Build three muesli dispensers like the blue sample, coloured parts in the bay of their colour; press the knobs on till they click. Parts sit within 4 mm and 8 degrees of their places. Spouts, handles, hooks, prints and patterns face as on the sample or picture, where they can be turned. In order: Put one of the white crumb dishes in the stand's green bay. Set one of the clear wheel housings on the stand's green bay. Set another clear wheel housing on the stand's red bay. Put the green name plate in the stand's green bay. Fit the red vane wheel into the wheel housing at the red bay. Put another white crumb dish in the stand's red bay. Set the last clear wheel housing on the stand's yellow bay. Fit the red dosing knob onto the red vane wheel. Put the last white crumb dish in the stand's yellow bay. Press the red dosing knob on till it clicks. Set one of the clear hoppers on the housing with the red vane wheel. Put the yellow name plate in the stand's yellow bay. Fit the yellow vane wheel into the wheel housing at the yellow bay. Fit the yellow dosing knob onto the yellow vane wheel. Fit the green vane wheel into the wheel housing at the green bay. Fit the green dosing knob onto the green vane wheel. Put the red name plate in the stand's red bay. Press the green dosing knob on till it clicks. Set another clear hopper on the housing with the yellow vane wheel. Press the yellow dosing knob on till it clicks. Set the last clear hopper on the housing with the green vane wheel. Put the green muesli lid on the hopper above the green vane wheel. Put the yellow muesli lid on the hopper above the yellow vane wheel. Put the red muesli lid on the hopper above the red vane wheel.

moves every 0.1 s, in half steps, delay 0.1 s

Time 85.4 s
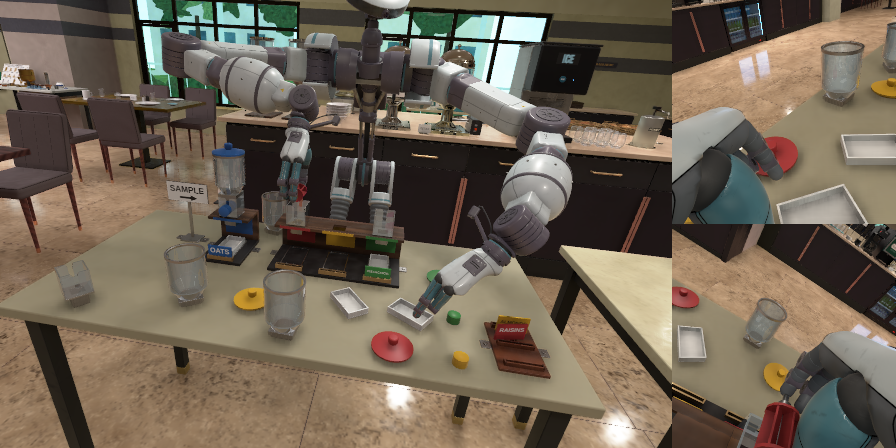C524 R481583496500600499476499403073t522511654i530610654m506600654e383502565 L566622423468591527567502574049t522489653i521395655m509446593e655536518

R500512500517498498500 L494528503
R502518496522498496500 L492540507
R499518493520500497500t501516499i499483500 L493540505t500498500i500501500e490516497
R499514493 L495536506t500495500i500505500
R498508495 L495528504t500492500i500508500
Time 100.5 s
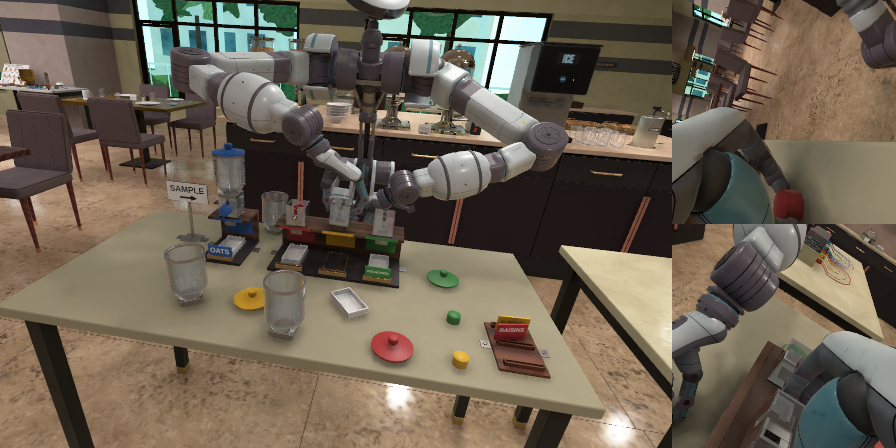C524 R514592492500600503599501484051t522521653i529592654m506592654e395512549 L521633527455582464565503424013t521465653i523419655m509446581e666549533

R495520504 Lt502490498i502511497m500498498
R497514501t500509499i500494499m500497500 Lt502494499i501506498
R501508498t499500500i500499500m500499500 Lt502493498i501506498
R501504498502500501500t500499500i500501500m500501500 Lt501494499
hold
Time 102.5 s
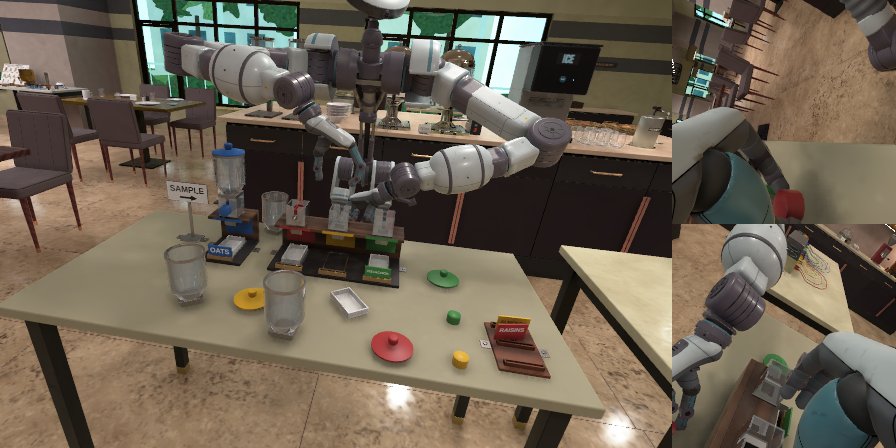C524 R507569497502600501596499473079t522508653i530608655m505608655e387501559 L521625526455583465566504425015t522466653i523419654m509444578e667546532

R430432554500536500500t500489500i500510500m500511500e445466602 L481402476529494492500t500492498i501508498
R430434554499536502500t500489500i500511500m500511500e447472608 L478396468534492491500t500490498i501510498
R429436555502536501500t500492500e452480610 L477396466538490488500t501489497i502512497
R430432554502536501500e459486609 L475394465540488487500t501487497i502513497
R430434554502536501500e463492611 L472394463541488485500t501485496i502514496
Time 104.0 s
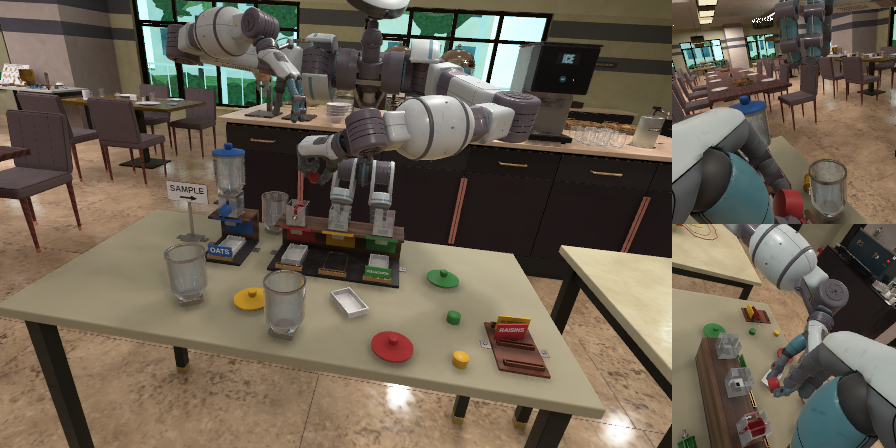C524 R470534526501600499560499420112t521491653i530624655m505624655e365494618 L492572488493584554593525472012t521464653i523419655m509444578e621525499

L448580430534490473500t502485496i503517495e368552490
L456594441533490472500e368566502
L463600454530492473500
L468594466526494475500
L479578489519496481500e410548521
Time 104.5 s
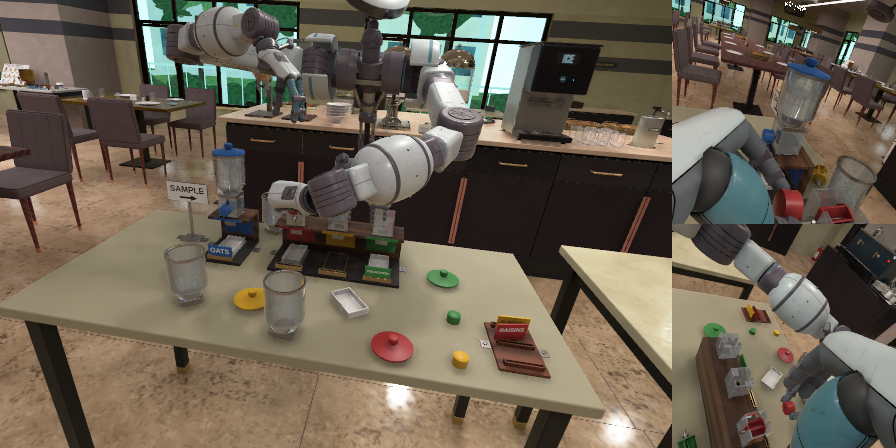C524 R470534526501600499560499420112t521492653i530624655m505624655e365494617 L481591473506563577599509486012t521464653i524419655m509444578e587538497

L493558519508498488500e473544518
L503536529501500494500e513528509
Lt502490498i501512497
Lt502488497i502513496
Lt501493499i501508498
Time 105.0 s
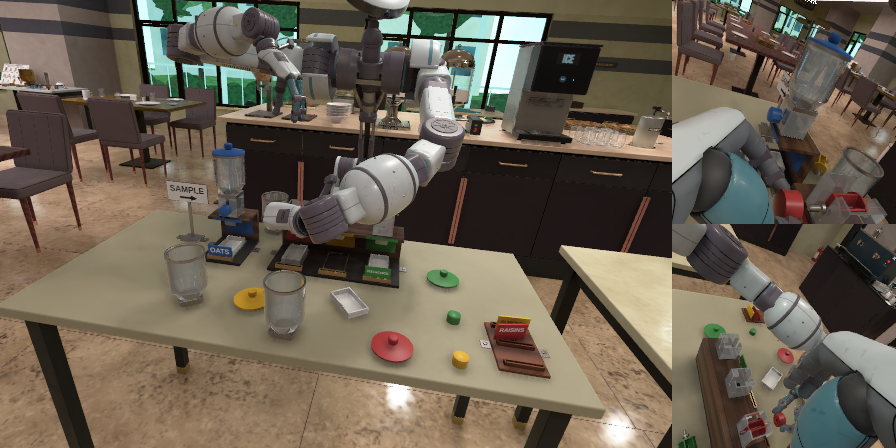C524 R471534526501600499560499420112t521492653i530624655m505624655e365494618 L479601476509557581599502487013t521465653i523419655m509444578e577546501

Lt501494499i501507499
hold
hold
L502500501i501507498
L502502501
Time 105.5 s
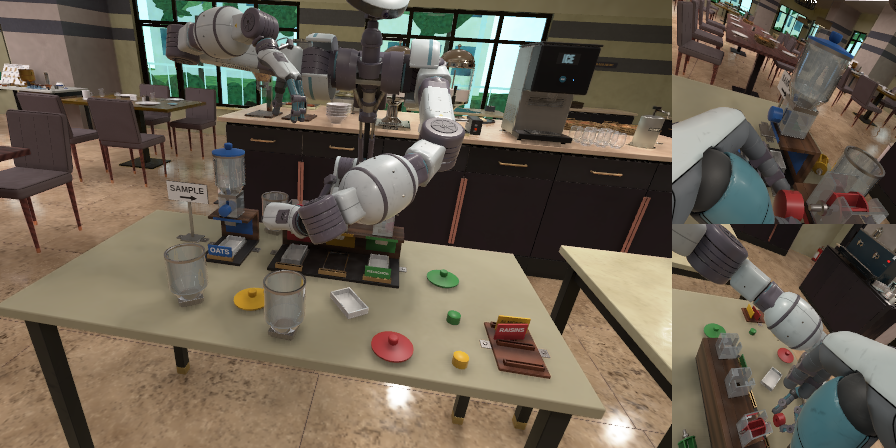C524 R470534526501600499560499420112t521492653i530624655m505624655e365494618 L479601476509558581599502487014t522466653i523419655m509444578e577546501

hold
hold
hold
L497502505507506499500
L496506512514510498500
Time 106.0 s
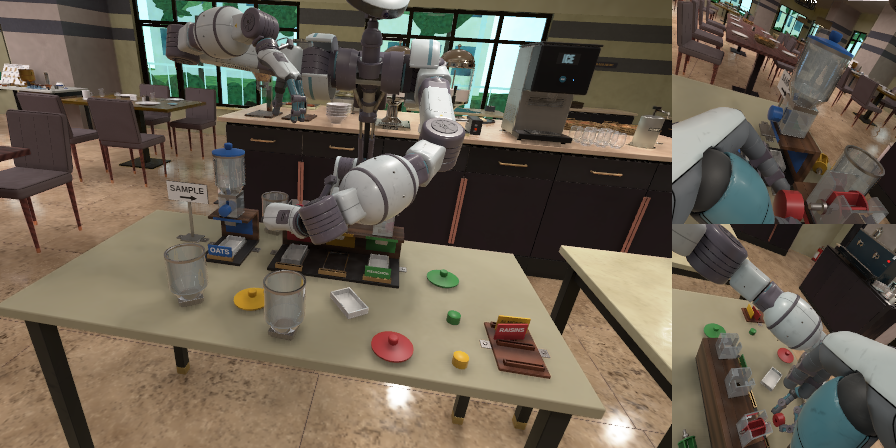C524 R470534526501600499560499420112t521492653i530624655m505624655e365494618 L479602476509557581599502487014t522466653i523419655m509444578e578546501

L492510516517514498500t501492498i501508498
L494510515517514498500i501507498
L496506516514512498500i501508498
L501504516510508498500t501493498i501507498
L503498513
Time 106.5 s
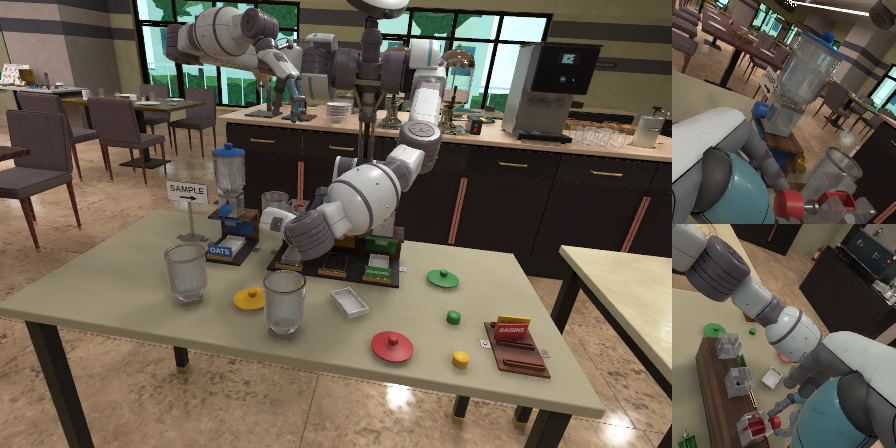C524 R470534526501600499560499420112t521492653i530624655m505624655e365494618 L479603480519545587597503477014t522465653i523419654m509444578e564550504

L504496509
L507494508491492500500
L508496511481482502500
L511494513478480504500t501492499e622488482
L510492516480482503500t501490498i501509498
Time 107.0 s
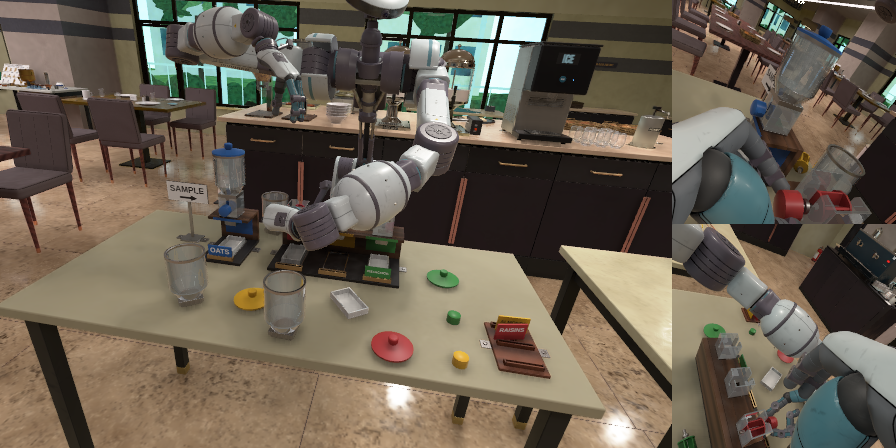C524 R470534526501600499560499420112t521492653i530624655m505624655e365494618 L480603483514552584598502483014t522466653i524419654m509444578e575550502

L505494512487488503500t501488497i501511497
L500498504t501487497i501513497
Lt501489497i502511497
Lt500494499i501507499
hold
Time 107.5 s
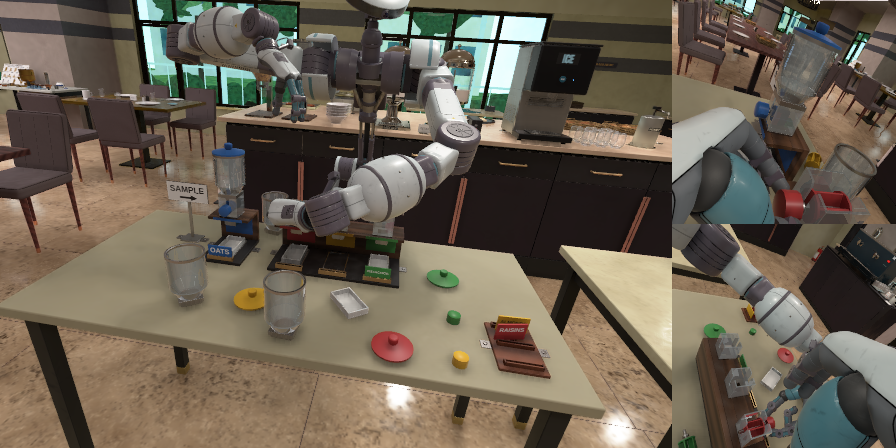C524 R470534526501600499560499420112t521492653i530624655m505624655e365494618 L480602484508558581599502489013t522465653i523419654m509444578e588548501

hold
hold
hold
L500500500
hold
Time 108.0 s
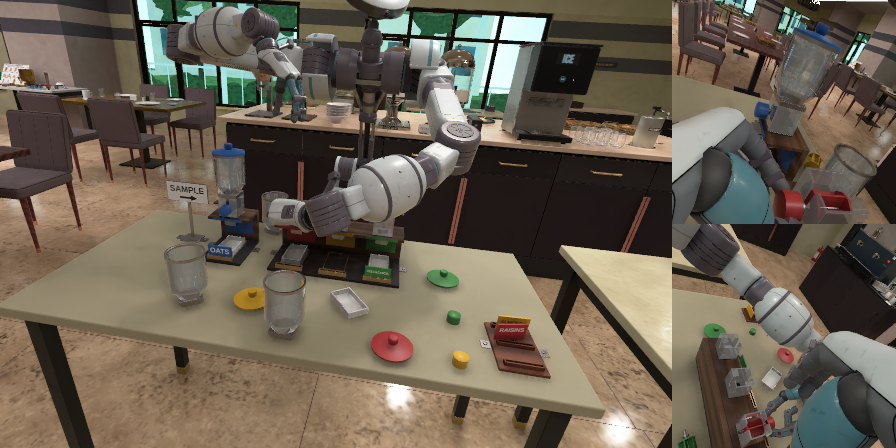C524 R470534526501600499560499420112t521492653i530624655m505624655e365494618 L480602484507558581599502489014t521466653i523419655m509444578e589548501

hold
hold
hold
Lt501494499i501505499
Lt500498500i500502500
L500498500t500501500i500499500
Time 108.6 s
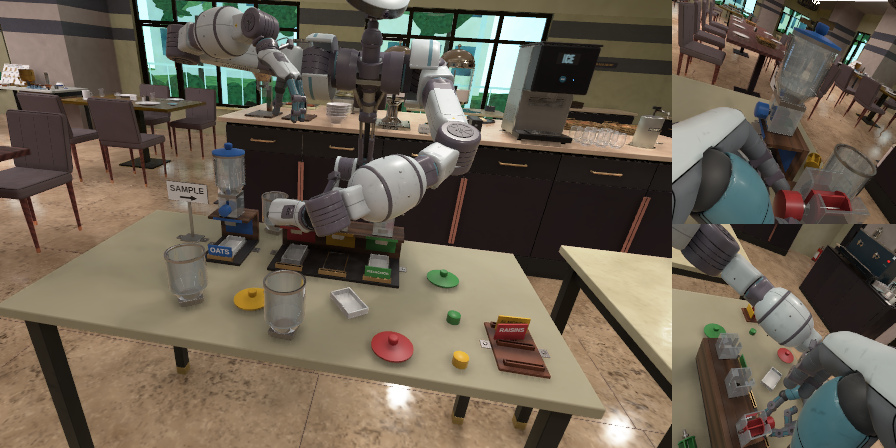C524 R470534526501600499560499420112t521492653i530624655m505624655e365494618 L480602484507558581599502489014t521466653i523419655m509444578e589548501

R501502498
R504516488500508500500 Lt500501500i500499500
R510534476500518500500 Lt500501500
R514552464500524500500 Lt500503500i499497500
R518564456499530502500e511492440 L500498496t500506500i499494500m500501504
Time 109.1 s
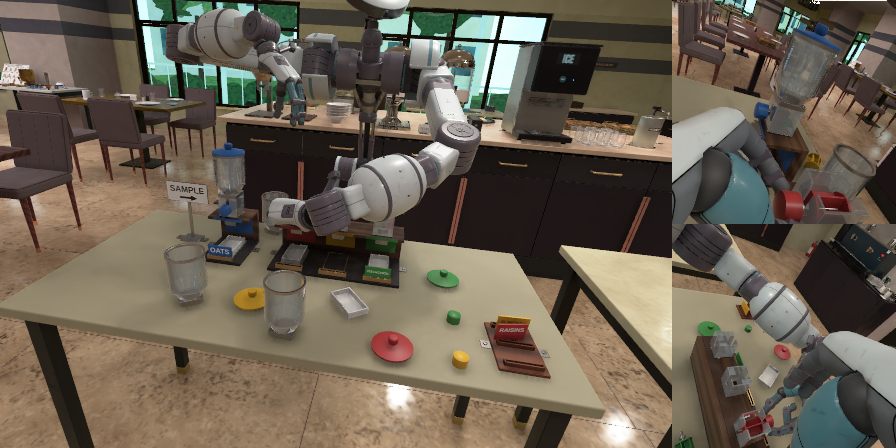C524 R471537523501600500555499416112t521492653i530624655m505624655e365494615 L480602485507558581599502489017t521468653i523417655m509444578e589548501

R520574447499536502500 L498488481t501509500i499491500m500502509
R524580445499540502500 L499476463t500507500i499492500m500502509
R523586442500542500500 L511476445494496499500m500500509
R524588440497542501500e531516397 L527486435488490496500t500502500
R525588439497542501500e537518393 L549500426483484494500m500500504e540468489
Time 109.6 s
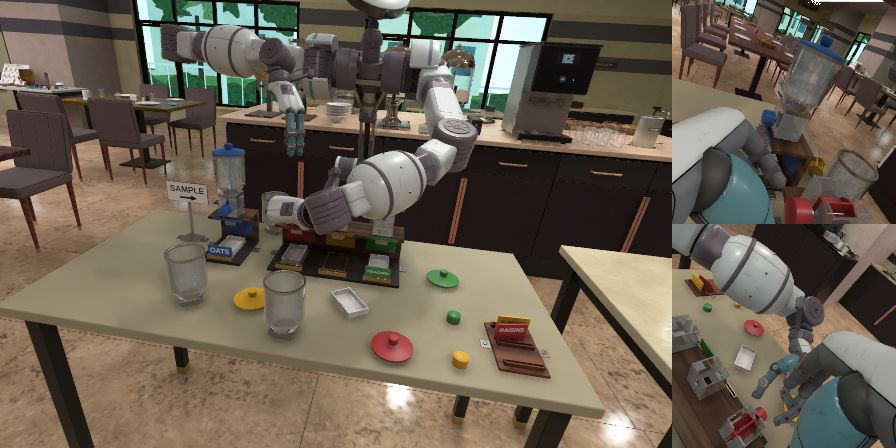C524 R476556510500600500526500403112t521492653i530624655m505624655e370494595 L481598478507559580599502490030t521477653i522407655m509446589e586545500

R526584441497540501500e542526396 L565514426477480493500t501500500i500501500e558470492
R524578449497536501500e541532407 L574522426474478493500t500503500i500497500e573476497
R519572458496530503500e538534423 L575528429474476493500t500507500i500494500e578484502
R510564472499520502500e528532447 L574528430476474494500t500510500i500490500e580488506
R503554486499510502500e517528471 L574524430475474496500t500509500i500491500e579488509
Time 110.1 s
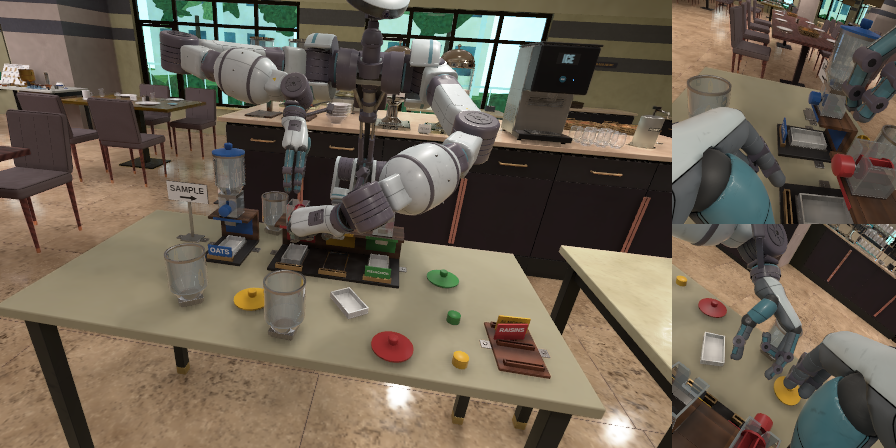C524 R482577496500600499493499400112t521492653i530624655m505624655e379501571 L496603458498573568600496508035t521480653i522404655m509446592e600539498

R500534496e506518488 L575530433475474496500e577494513
L575530433477472497500e571496514
L576530431478472500500e568500517
L573530432479472501500e562502519
L564536441481474502500e553510519
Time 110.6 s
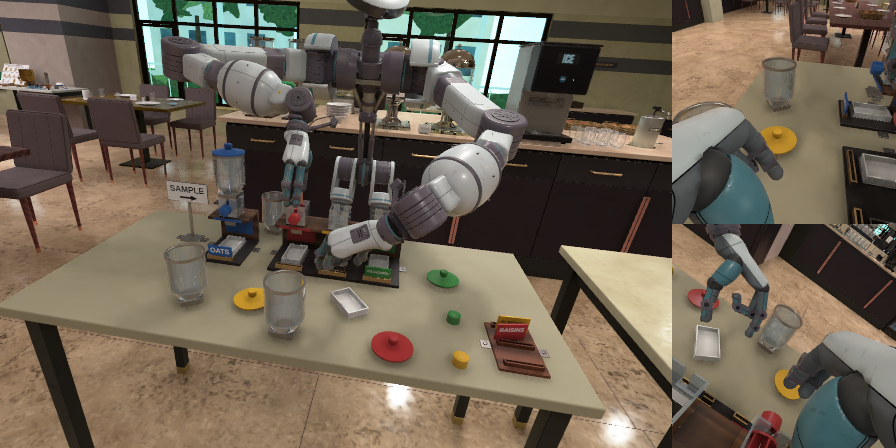C524 R483584494500600499488499401112t521492653i530624655m505624655e382504567 L515610439486586550595497532048t521489653i521395655m509446592e619538501

L554540452484478501500
L533544472488486501500
L511546492
L500530500498498499500
L499512502
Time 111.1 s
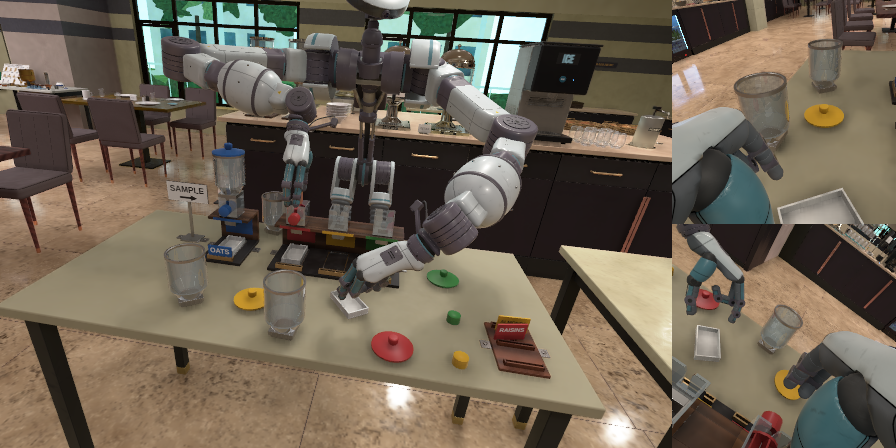C524 R483584494499600499488499401112t521492653i530624655m505624655e382505567 L526621429478590537588502547048t521489653i521395655m509446592e626542505

hold
hold
hold
hold
L498500499
L496500498
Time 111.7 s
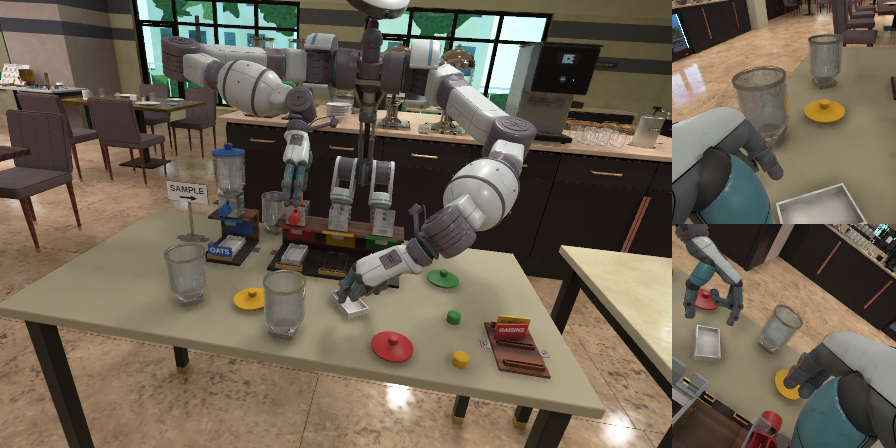C524 R483584494499600499488499401112t521492653i530624655m505624655e382505567 L526622429478590537588502547048t521489653i521395655m509446592e626543505

hold
hold
hold
R502512501500502500500 L498514504
R502522501500504500500 L495528506
R503530504500504500500 L494540508498500499500e492516503
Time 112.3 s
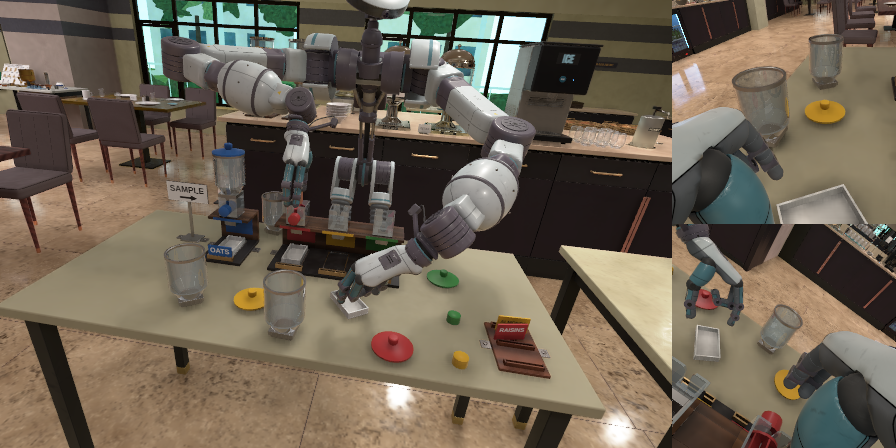C524 R483585494500600499488499401112t521492653i530624655m505624655e382505567 L526623429478591537588502547048t521489653i521395655m509446592e626543505

R502526501498504499500 L495538506t500496500e492514503
R502530501 L496536507t500493500i500503500e492514503
R500532500 L496530507t500490500i500507500
R500532500 L499516502t500489500i500510500
R500530500 L500504500t500497500i500510500
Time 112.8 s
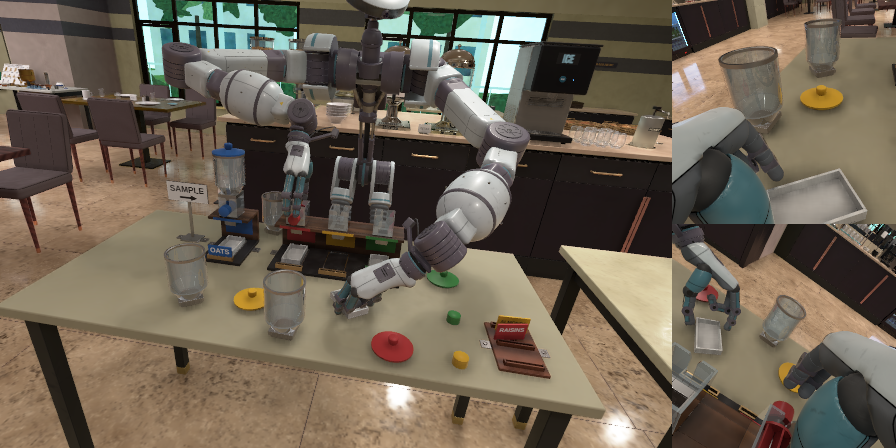C524 R483593495500600498485498401112t521492653i530624655m505624655e383510565 L525632431479591536588502547040t521482653i521398655m509446592e623548506

R500524500e505508496 Lt500497500i500505500
R502520501i500499500m500499500 Li500504499
R500512500t500504500i500495500m500495500 Lt501490498i501509498m500500497
R499510502t500508500i500492500m500492500 Lt501484497i502515497m500501496
Rt500510500i500490500m500490500 Lt501483497i502516498m500500496
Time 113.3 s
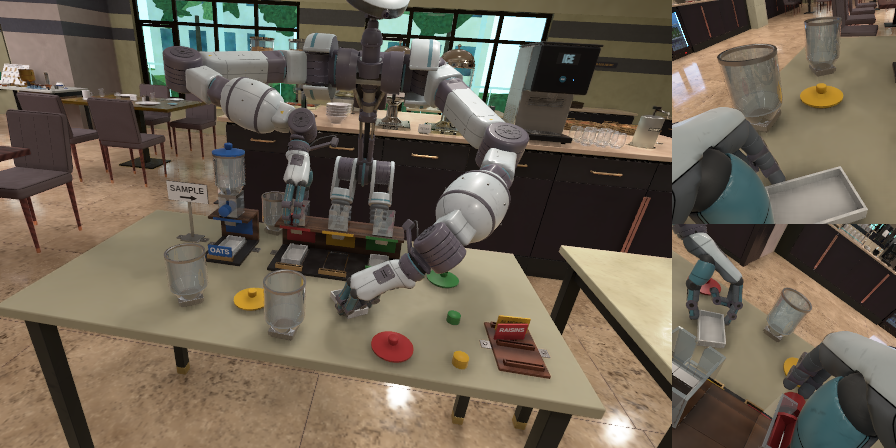C524 R483599495500600498485498401109t522493654i530622655m505622655e384512564 L525633431479591536588502547032t521478653i521406655m509446592e623548506

Rt500510500i500490500m500489500 Lt501482497i502518497m500500496
Rt500510500i500490500m500489500 Lm500500496
Rt500499500i501500500m501500500 Lm500500496
Rt500504501i500499501m501500500 Lm500500496
Rt500511501i500495501m500498500
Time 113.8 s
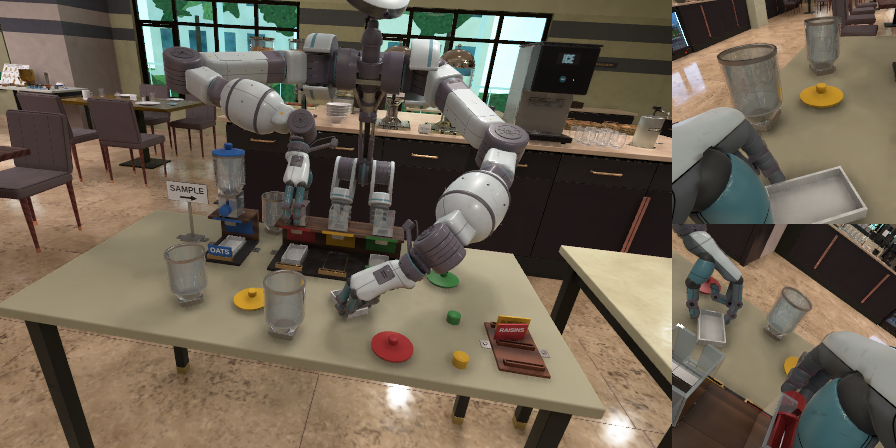C524 R483599495500600498485498401090t521501653i530612655m506612655e383513564 L525633431479591536588502547031t521477653i521407654m509446585e623548506

Rt501518500i499489500m500495499 Lm500500496
Rt501522500i499485500m500492499
R500500496500498500500t502539497i499474499m500486499
R501500494500496500500t503551493i500466497m500482498 Lm500498499
R500500496500496500500t503551492
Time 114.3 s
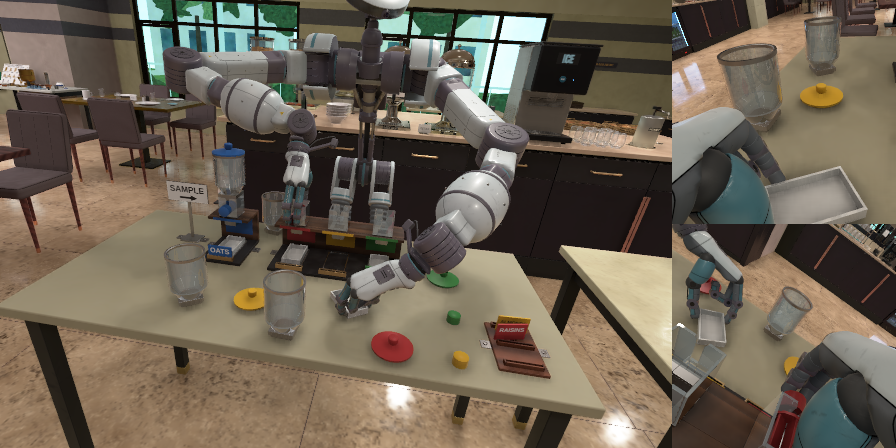C524 R483599495500600498486498401087t522504654i529611655m506612654e383513565 L525633431479591536588502547031t521477653i521407654m509446580e623548506

Rt504553491i500465496m500481498
hold
hold
Rm500481497
hold
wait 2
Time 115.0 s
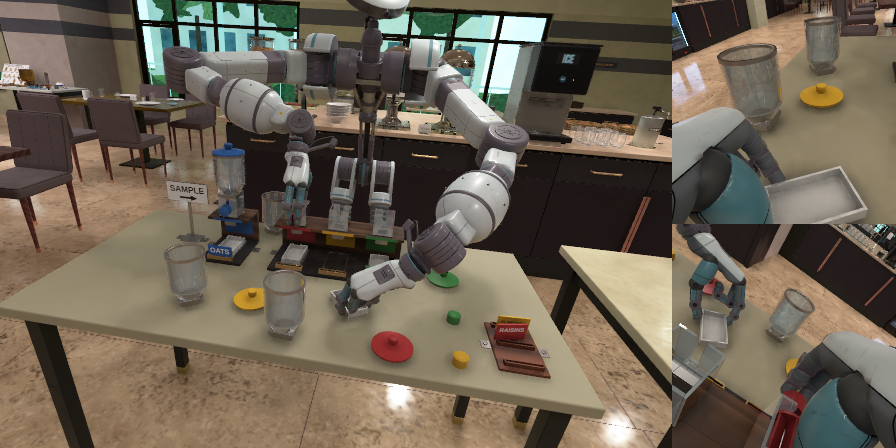C524 R483599494500600498488498401085t522505654i530611655m506611654e383513565 L525633431479591536588502547032t521477653i521407654m509444579e623548506

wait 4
Rt502538496i500475499m500487499 L500480500
Rt500511500i500493500m500496500 L500456500
Rt500499500i500501500m500501500 L495436504500506500500
L489430512500512500500e512462490
Ri500501500m500501500 L475428530498526499500e497462485
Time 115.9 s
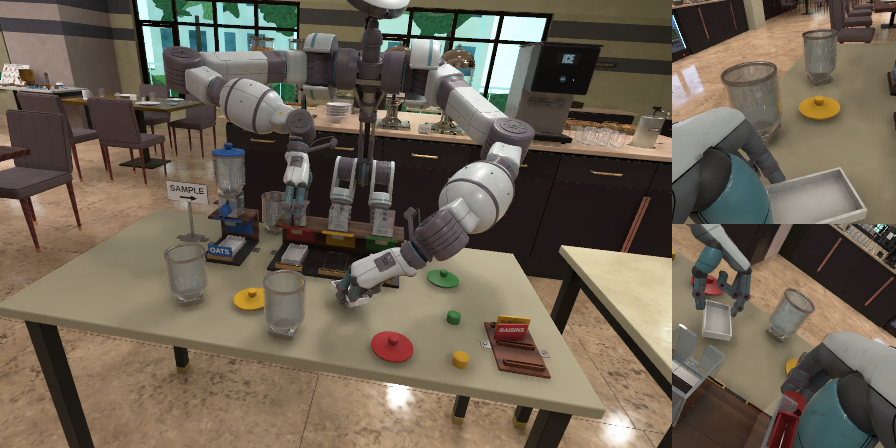C524 R483599494500600498488498401089t521502654i530612655m506612655e383513565 L524624432480591536589502545032t521477653i521407654m509444579e626544506

Rt500501500m500501500 L464432544498540499500e478468482
Rt500498500i500503500m500503500 L448456561500550500500e456484482
Rt500493500i500508500m500509500 L439486570502552501500e441500483
Rt500488499i500512500m500511500 L440520573503552499500
R500498500t500492500i500508500 L450544571504548500500
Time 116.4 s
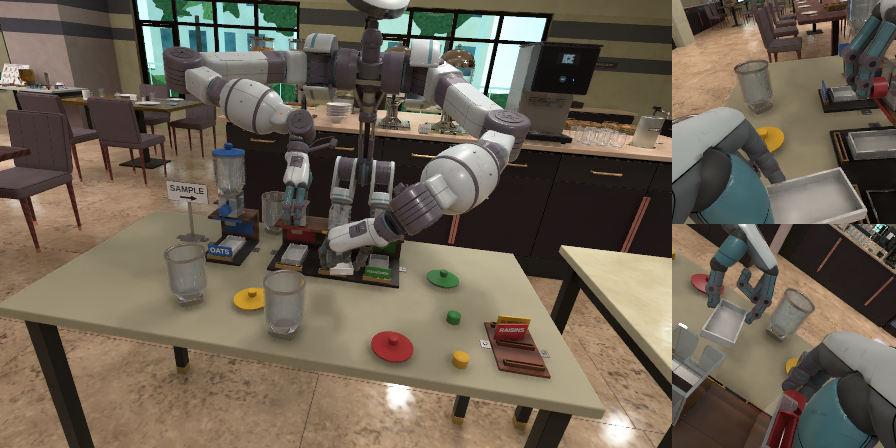C524 R483599494500600498488498401102t521497654i530619655m506619655e383513565 L513613445494592540600503509032t521477653i521407654m509444579e620538502

R500498500t500497500i500502500 L469552578504536500500
R500494500 L490542585504522500500e504522509
R502474501 L505524586503510499500e538508513
R503452504500498500500 L511512580e551506515
R498434508498492499500 L512510569e549506514
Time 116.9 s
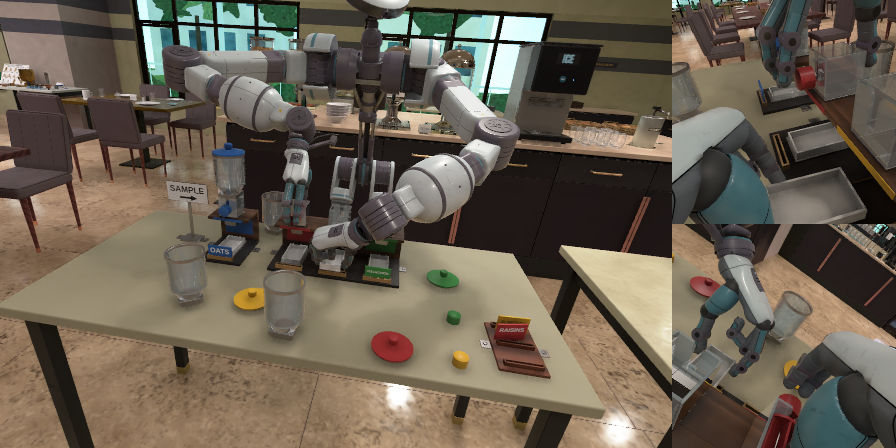C524 R483596494500600498488498401112t521492654i530624655m505624655e383511565 L509622466504591542599502486032t521477653i521407654m509444579e614544502

R493428514498484499500 L508508554502500501500
R483442529494470499500 L503502529
R477466544491454500500i500499500m500498500e450480598 L501500512
R471486552490446502500i500501500m501500500e449488611 L499500502
R472496553490444502500t500504501i500498501m500498500e455496614
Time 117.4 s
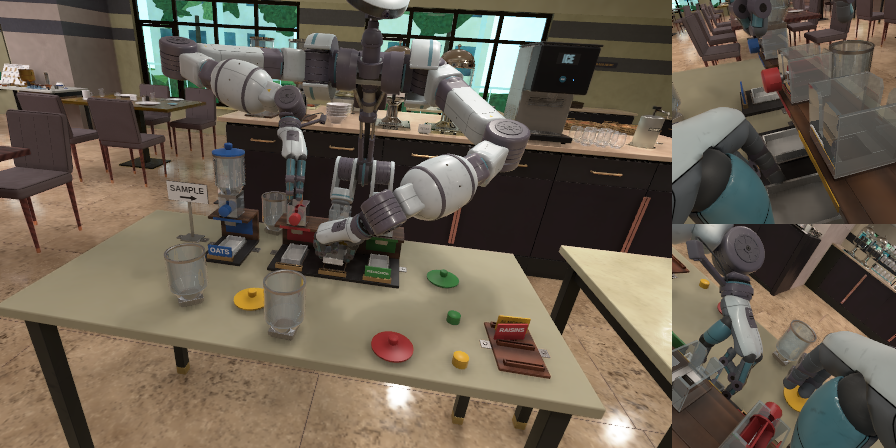C524 R480582501501600493514493401111t521492654i530623655m506624654e375504579 L510624475504591542599503486032t521477653i521407654m509444579e623545505

R474506554490446502500t500499500i500499500e464504610
R473510552490446502500t500501500i500499500m500499500e471500604
R473510552489444503500t500505501i500498500m500498500
R473508552491444504500t500514503i500493502m500495501
R474508550491448504500t500516502i500490502m500494500
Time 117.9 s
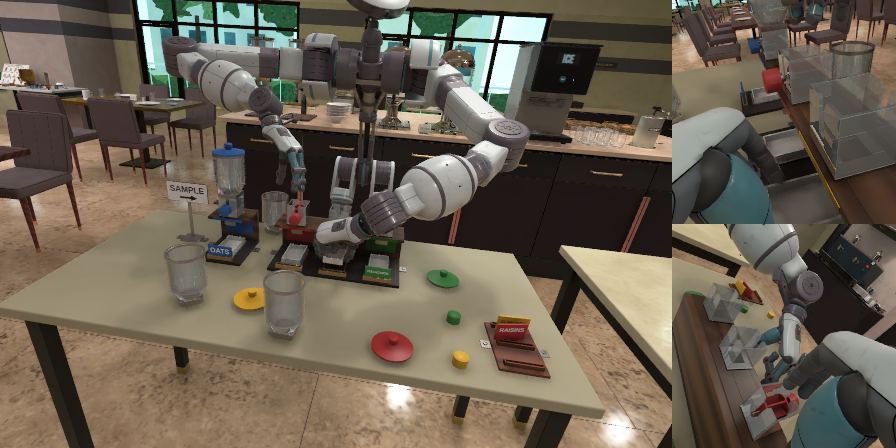C524 R473583514502599484559486421105t521496655i530621655m506622654e366504606 L510623475504590542599503486032t521477653i521407654m509444579e623545505

R474508545491454504500t500512501
R476508542490456506500t500489497i500506498m500504500
R478510543492456507500t500485497m500505500
R478508543491454509500
R476510546490452511500i500502499
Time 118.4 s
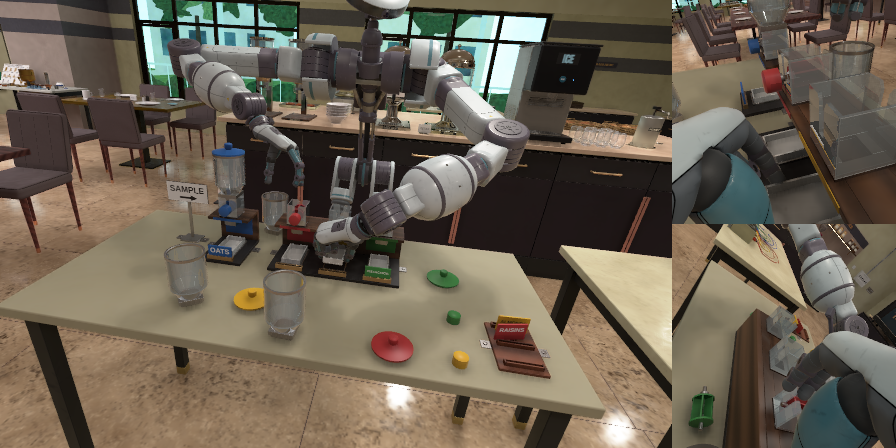C524 R467585525504597476587485453104t521497654i530621655m506621655e364504624 L510624475504590543599503486032t521477653i521407654m509444579e623545505

R475510548490450511500
R474512550491448513500
R474514550491448513500
R476518546491452513500
R480524539492460512500
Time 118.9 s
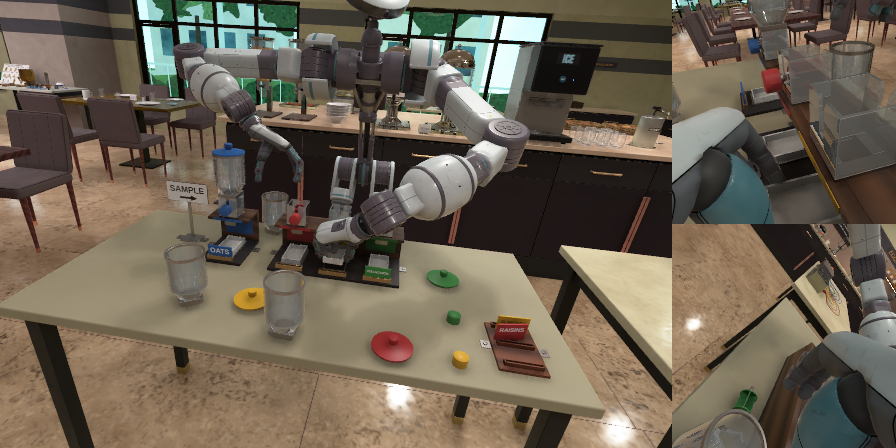C524 R461587538506595468600492497107t522494653i530622655m506622655e364507636 L510624475504590543599503486032t521477653i521407654m509444579e623545505

R486536522495472509500
R493542510499484506500
R497530501
hold
hold
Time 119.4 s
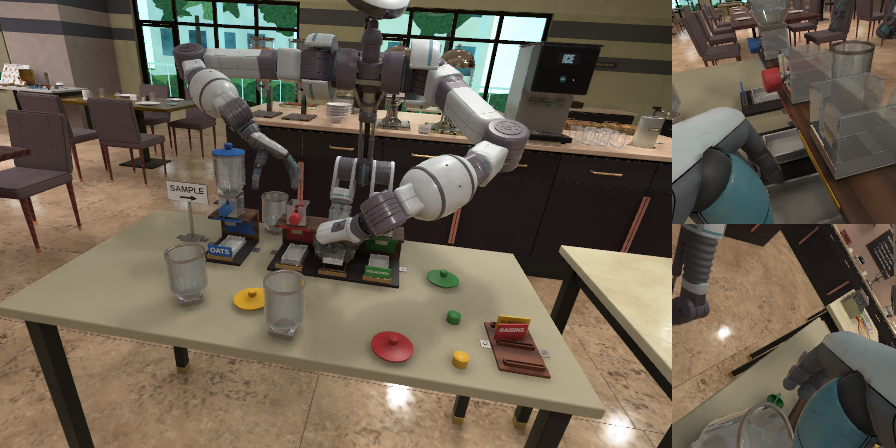C524 R459595541507594466599498515107t522494653i530622655m506622655e364508636 L510624475504590543599503486032t521477653i521407654m509444579e623545505

hold
hold
R500504500 L500502500
R502518496 L503506504
R501534494 L503512511501500503500
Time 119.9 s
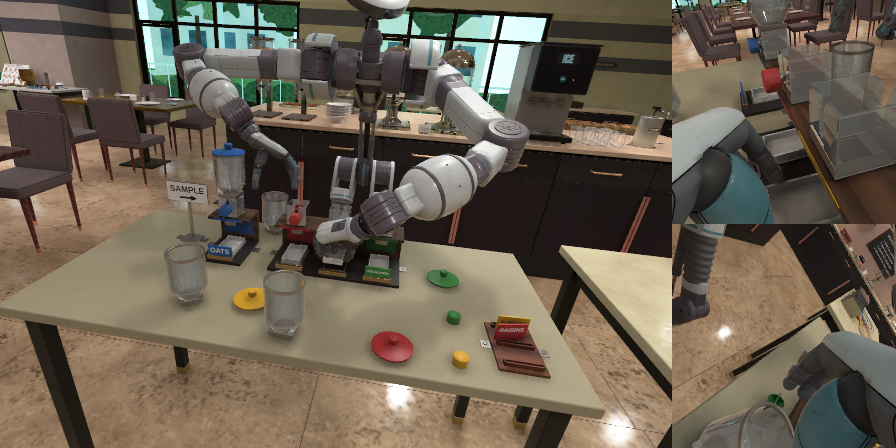C524 R459595541507594466599498514107t522494653i530622655m506622655e364508636 L510624475504590542599503486032t521477653i521407654m509444579e623545505

R501546494 L506514514502500505500
R501550494t500501500i500498500m500499500 L506516514
R501544494t500505500i500495500m500495500 L504516509501500503500
R500534496t500508500i500492500m500492500 L503516504500500504500
R500520496t500510500i500491500m500490500 L504512502
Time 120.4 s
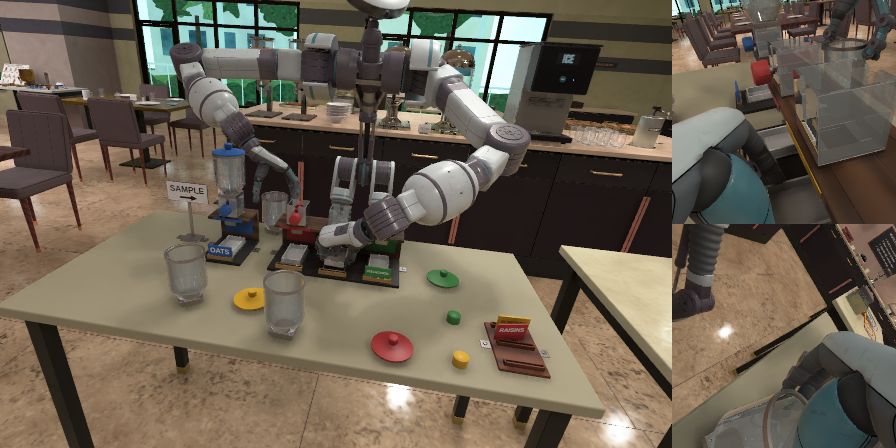C524 R459606540507594466599498514100t522498654i530618655m506619655e364509629 L511628478501590543599506486032t521477653i521407654m509444579e625548507

Rt500510500i500490500m500489500 L504508505500500500500
Rt499500500i500499500m500499500 L499506502503500490500
Rt500506500i500496500m500498500 L496510498506500485500
Rt500513500i500492500m500497499 L495510497505500487500
Rt501518499i500488500m500494499
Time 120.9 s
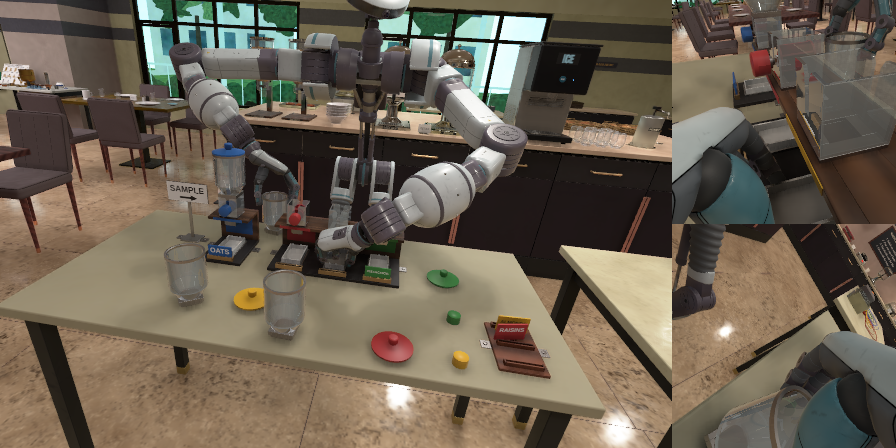C524 R459608539506594466599498514082t521507654i530609655m506610655e364509627 L512630479506589545599501486031t521477653i521406654m509444579e623549506

Rt501516500
Rt501517499i500487499m500492499
Rt500518499
Ri499488500m500492500 L500500500
Rm500493500
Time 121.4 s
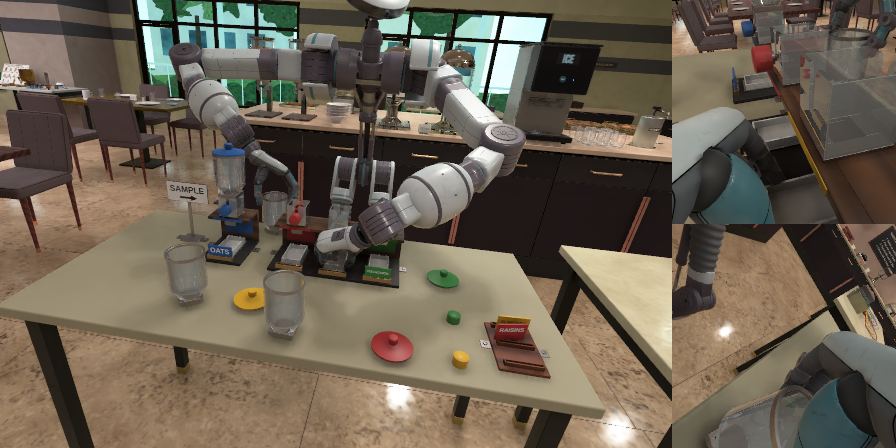C524 R459608539507594466599498514079t521508653i530607654m506608654e364509627 L512630478507589546599499486032t522477653i521406654m509444579e621548506

hold
hold
hold
R500476500 Lt501491499i501509499
R500452500 Lt499500500i500501500
R505430496499498502500 Lt500501500i500499500
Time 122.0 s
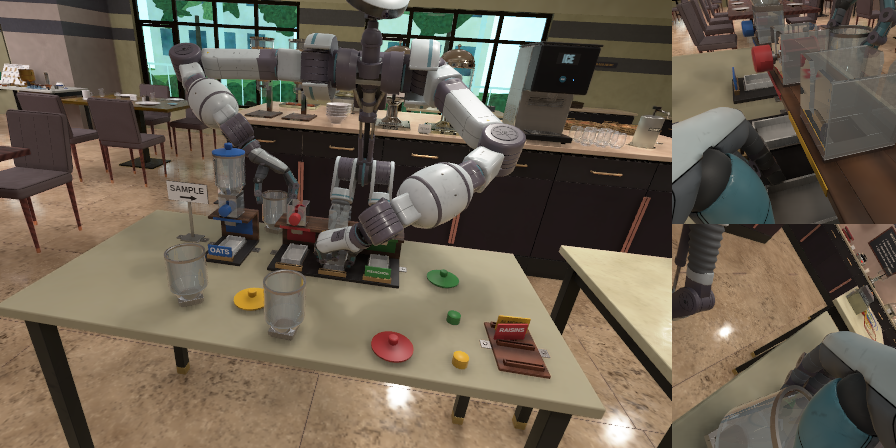C524 R459605539507594466599498514079t521508653i530607655m506608654e364509628 L512630478507589546599499486032t522478653i521406655m509444579e621548506

R507420490500496500500
R511406479500494500500 Lt500501500i500499500
R514400473500492500500
R518394469500490500500 Lt500505500i500496500m500500501
R519396467502490501500 L500498500t500508500i500491500m500501506
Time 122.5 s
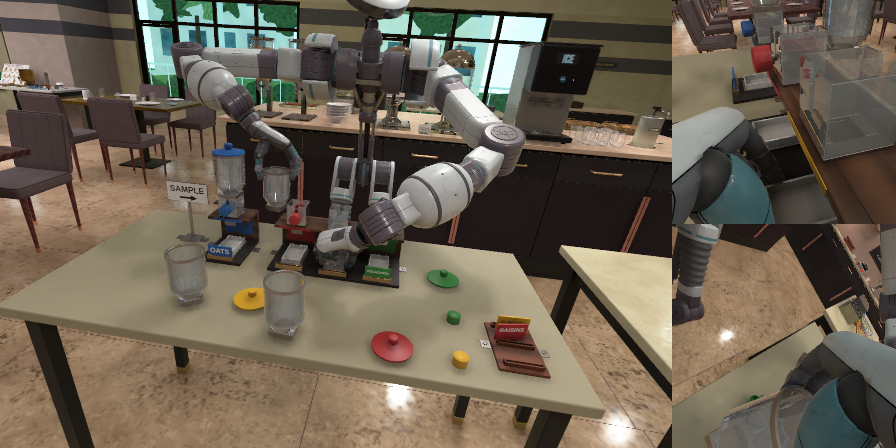C524 R461582535508594466598499519079t521508653i530607655m506608655e364506630 L512630478507589546599499486036t521480653i521404655m509444579e621548506

R524398458502490501500 L500498500t500509500i500490500m500500507e502492496
R527406448500490500500e504458430 L499496497i500495500m500500507
R536420435500490500500e513454410 L499480488m500500507
R542436423500490500500e518456395 L501458480499500502500m500501506
R550460411501490498500e524464384 L517440468495500502500
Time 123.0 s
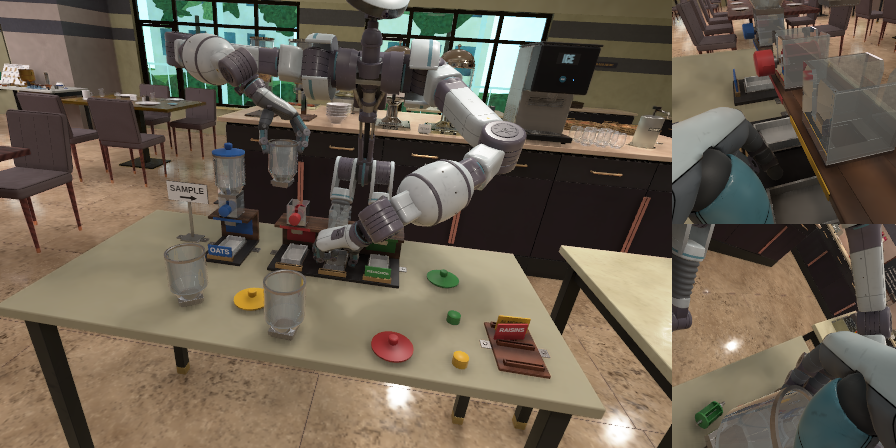C524 R469558522510594467596499528079t521508653i530607655m506608655e365498615 L511627477507589545599499486049t522489653i521395655m509445590e621547505

R552482408500490500500e533468380 L538444466494500499500
R552494412498490499500e536474390 L558432458491498500500
R546504425498492499500 L574428457490498502500t500502500i500499500
R529526452498496499500 L584438460489498503500t500505500i500495500m500500501
R514538478 L589446458489500503500t500507500i500493500
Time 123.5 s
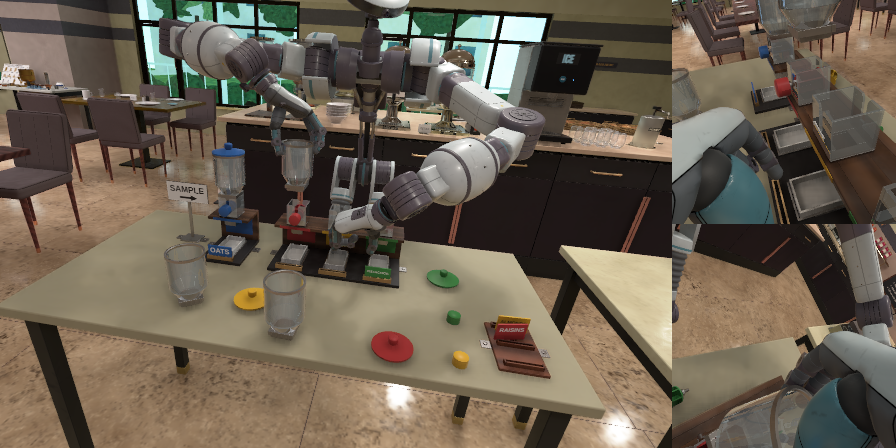C524 R481555501514594469593498536079t521508653i530607655m506608655e373490586 L524611467506592539599499487050t521490653i521394655m509446592e630536505

R501528494 L594454454487500503500i500495500e562468519
L595464452487498503500e558468519
L599476452488498501500e554476521
R502498501e500494500 L600482450488498501500e547484522
L603492449488500501500e542490524
